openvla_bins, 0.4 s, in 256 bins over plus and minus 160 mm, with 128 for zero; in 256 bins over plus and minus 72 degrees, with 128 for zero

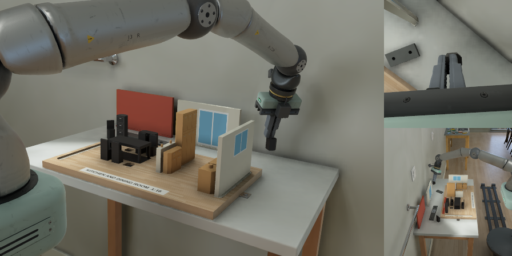R 221 13 1063, -12 82 56, 97 -1 24, 4. Base. Camera 360, 5 -97 -25

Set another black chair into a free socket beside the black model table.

86 62 96 128 120 125 0 128 128 128
